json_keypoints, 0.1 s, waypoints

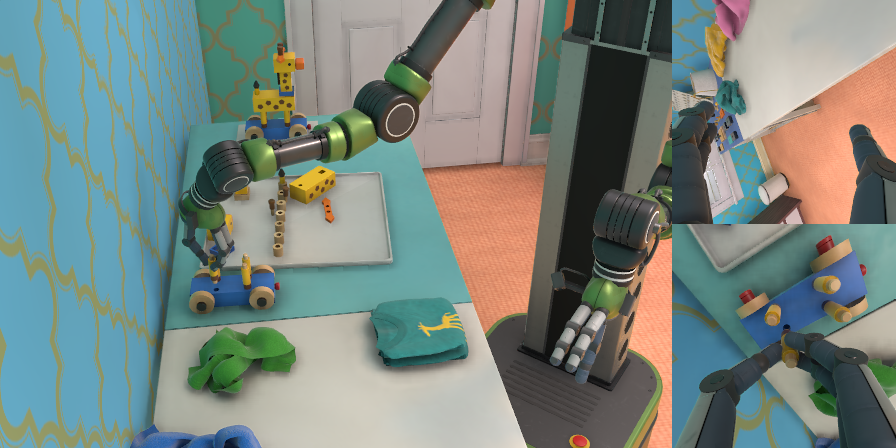R 663 -500 112, -1 0 -100, -28 96 0, 4, tips 0 -9 145, 12 9 146, -12 14 146. L 600 221 178, 75 0 -66, -66 0 -75, 126, tips 0 75 145, 12 -74 147, -12 -74 147. Base. Camera 1478 479 1029, -65 -52 -56, -61 79 -4
{"right": {"points": [663.8, -499.9, 232.2, 666.2, -511.0, 112.1, 659.6, -488.4, 112.2], "thumb": [0.0, -8.8, 144.9], "index": [11.5, 9.1, 145.8], "middle": [-11.5, 14.4, 145.9]}, "left": {"points": [510.1, 221.0, 257.6, 551.4, 221.1, 123.3, 648.4, 220.9, 232.6], "thumb": [0.0, 75.2, 145.4], "index": [11.5, -74.1, 146.5], "middle": [-11.5, -74.1, 146.5]}, "base": [0.0, 0.0, 0.000]}

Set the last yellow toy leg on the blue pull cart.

{"right": {"points": [663.4, -499.0, 224.2, 665.7, -509.3, 104.2, 660.1, -490.1, 104.1], "thumb": [0.0, 1.4, 140.6], "index": [11.5, 3.2, 143.6], "middle": [-11.5, 3.6, 142.1]}, "left": {"points": [509.9, 221.3, 257.5, 551.2, 221.3, 123.2, 648.2, 221.1, 232.5]}, "base": [0.2, 0.0, 0.000]}
